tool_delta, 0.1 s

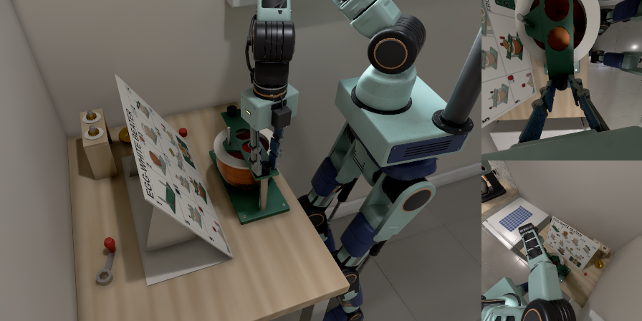R 52 587 614, -1 100 0, 85 1 53, 32. Base. Camera 758, 0 69 72, 100 0 0

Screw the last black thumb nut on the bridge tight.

R500500500500500501468
